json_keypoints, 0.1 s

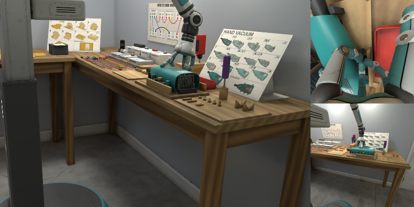R 593 -146 913, -27 -5 -96, 49 -87 -9, 6, tips 0 -11 132, 112 -37 129, 7 9 133, -7 9 133, -110 -36 132. Base. Camera -216 -1405 1179, 46 84 -27, 88 -47 4
{"arm": {"points": [625.2, -139.9, 1028.5, 587.0, -134.5, 914.1, 599.7, -157.0, 911.8], "thumb": [0.0, -10.6, 132.3], "index": [112.3, -36.6, 129.3], "middle": [6.9, 8.6, 133.4], "ring": [-7.0, 8.8, 133.2], "little": [-109.7, -35.7, 132.1]}, "base": [0.0, 0.0, 0.000]}

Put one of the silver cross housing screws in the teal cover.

{"arm": {"points": [623.2, -140.8, 1028.6, 585.3, -135.7, 914.1, 597.8, -157.7, 911.8], "thumb": [0.0, -11.0, 133.0], "index": [112.5, -36.7, 129.2], "middle": [5.8, 8.8, 133.1], "ring": [-6.7, 8.9, 132.8], "little": [-112.0, -36.8, 129.8]}}
